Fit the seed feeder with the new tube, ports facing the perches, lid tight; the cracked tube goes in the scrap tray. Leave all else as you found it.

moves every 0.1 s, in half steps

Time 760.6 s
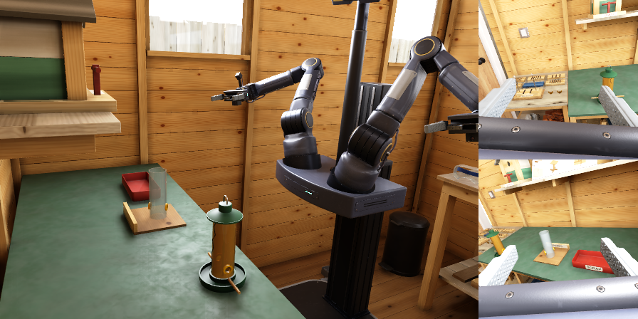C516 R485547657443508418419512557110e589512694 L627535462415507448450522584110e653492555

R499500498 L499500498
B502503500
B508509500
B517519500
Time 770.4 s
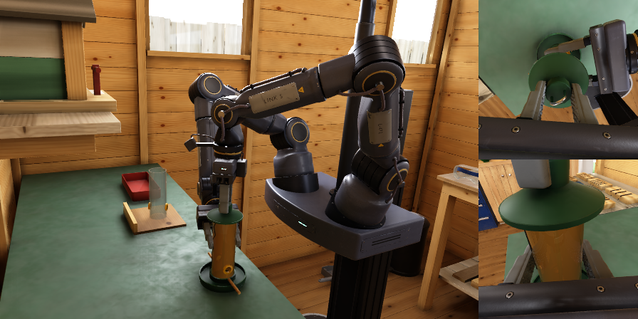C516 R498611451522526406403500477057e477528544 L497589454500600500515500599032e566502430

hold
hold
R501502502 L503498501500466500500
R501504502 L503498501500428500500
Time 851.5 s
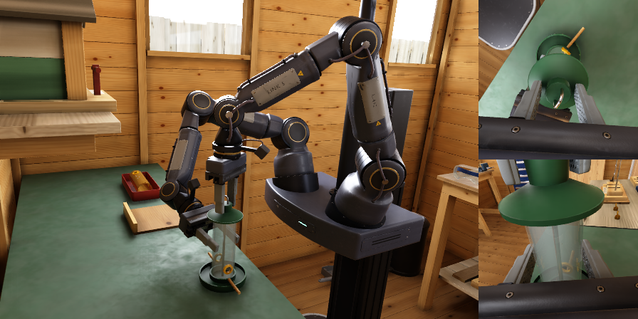C516 R499611452567524430427500431057e470543549 L497589454501600500460500408043e563489459

L503500501500382500500
L503500501500382500500
L503498501500382500500
L501498502500384500500e489498540
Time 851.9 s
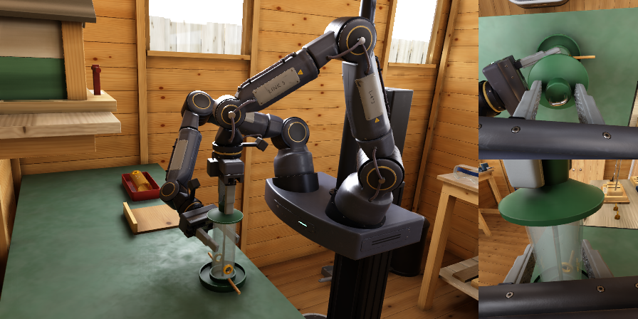C516 R499611452567524430427500431057e470543549 L497589454501600500542500409043e562488465

L500500500500384500500
L500500500500384500500
L502498499500384500500
L503498501500382500500
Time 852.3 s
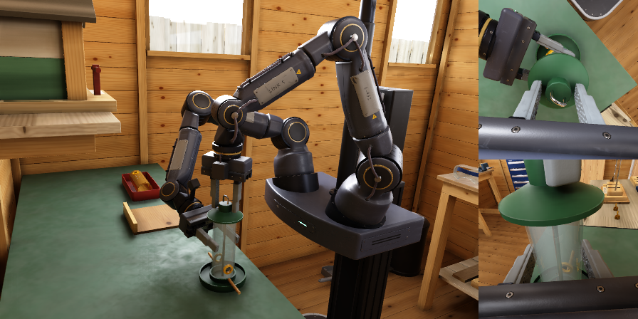C516 R499611452567524430427500431057e470543549 L497589454500600501595500469043e560488473

L503498501500382500500
L503500501500382500500e485508552
L503500501500384500500
L503500501500384500500
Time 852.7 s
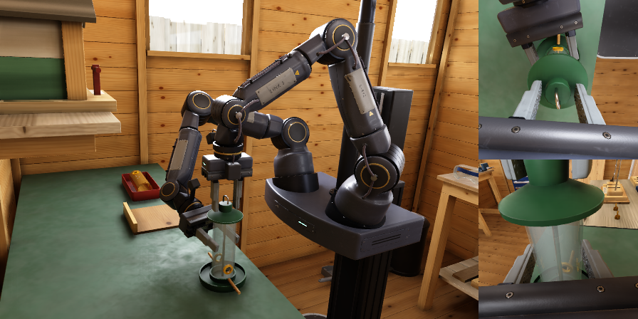C516 R499611452567524430427500431057e470543549 L497589455500600501587500549043e558489483

L502498499500382500500
L502498499500380500500
L502498499500382500500
L503500501500394500500
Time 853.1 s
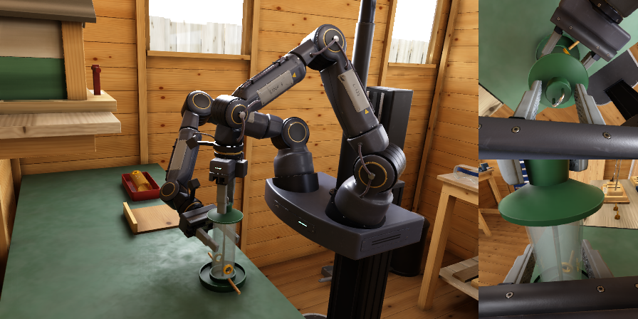C516 R499611452567524430427500431057e470543549 L497589454499600501522500598043e554492493

L503500501500410500500
L502500499499446498500
L502498499499478498500
L500498500500496500500
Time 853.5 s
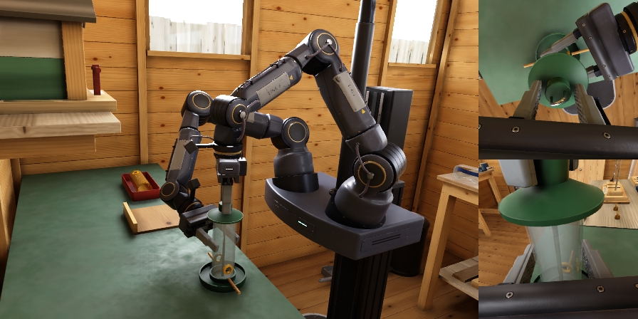C516 R499611452567524430427500431057e470543549 L497589454500600500489500599043e552495498

L503498501500500500460
L503500501500500500460
L503500501500502500460
hold
L502498499500500500465
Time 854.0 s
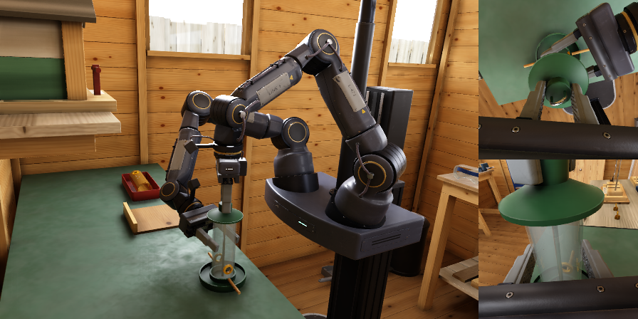C516 R499611452567524430427500431057e470543549 L497589454500600500489500599032e552495498

hold
L503498501501506502500
L503498501501534502500
L503498501500568500500
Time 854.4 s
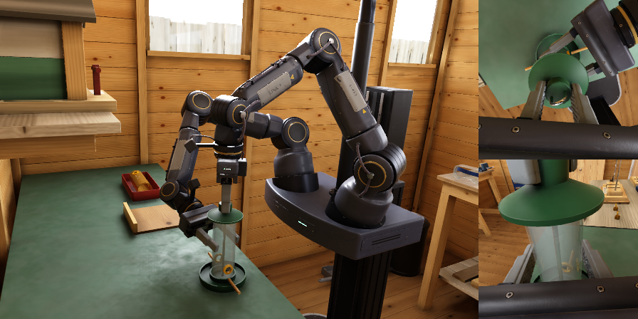C516 R499611452567524430427500431057e470543549 L497589454499600500504500600032e553495497

L503500501500598500500
L503500501500612500500
L503500501500618500500
L503500501500616500500
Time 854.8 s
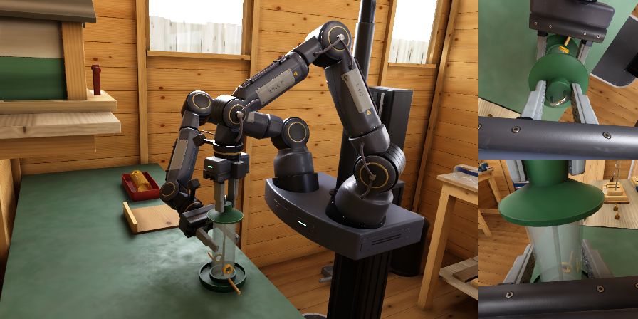C516 R499611452567524430427500431057e470543549 L497589454500600500565500576032e556491488

L503500501500620500500e513490452
L503500501502620499500
L503500501502618499500
L503500501502616499500
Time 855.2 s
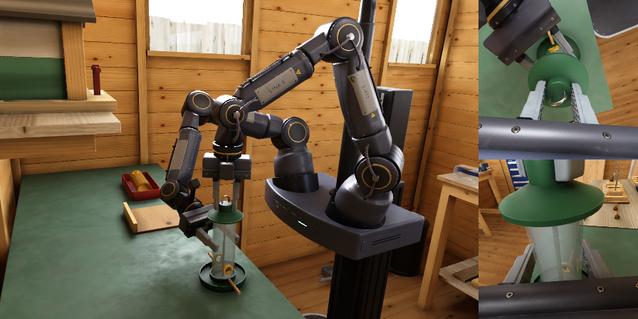C516 R499611452567525430427500431057e470543549 L497589454500600500600500491032e559488478

L503500501502616499500
L503500501502616499500
L503500501500620500500
L503500501500618500500
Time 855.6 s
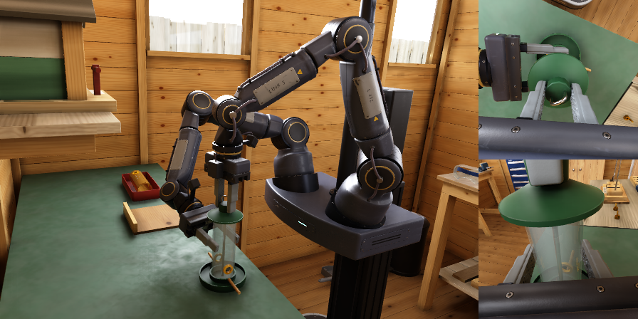C516 R499611452567525430427500431057e470543549 L497589454500600500560500420032e562488468

L503500501500618500500e505502471
L503500501500618500500
L503500501500616500500
L503500501500618500500
